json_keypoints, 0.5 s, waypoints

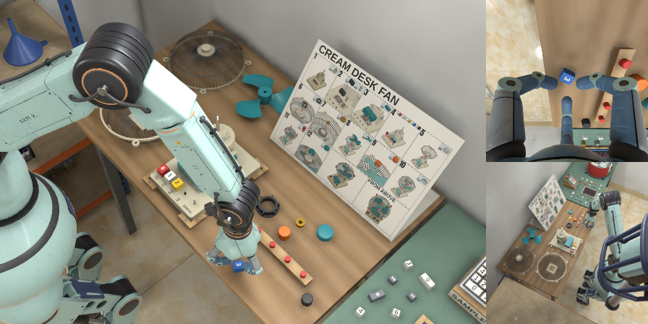R 276 -395 41, 0 -1 -100, 87 -50 1, 32, tips 0 -24 132, 20 12 132, -21 12 133. Base. Camera -75 -794 1168, 39 43 -81, 74 -67 0
{"arm": {"points": [276.1, -393.9, 160.9, 253.8, -382.1, 40.8, 298.7, -407.8, 41.0], "thumb": [0.0, -23.9, 132.5], "index": [20.5, 12.0, 132.5], "middle": [-20.8, 11.8, 132.7]}, "base": [0.0, 0.0, 0.000]}

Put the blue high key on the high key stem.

{"arm": {"points": [274.9, -394.0, 133.6, 253.3, -381.4, 13.4, 298.2, -407.0, 13.8], "thumb": [0.0, -24.2, 133.2], "index": [20.5, 12.1, 132.4], "middle": [-20.3, 12.2, 132.8]}, "base": [0.0, -0.1, 0.000]}
